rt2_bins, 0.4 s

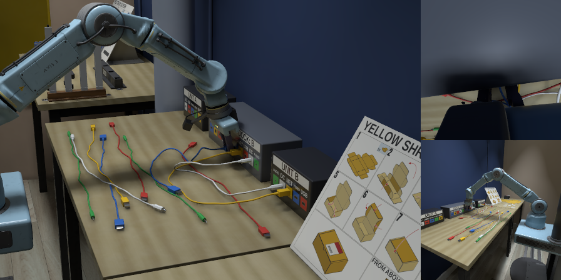R 723 62 50, 25 -1 -97, 0 -100 0, 19. Base. Camera 127 -1444 608, 32 89 -32, 94 -34 0

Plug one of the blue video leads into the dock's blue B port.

0 133 128 128 128 128 129 255 128 128 128
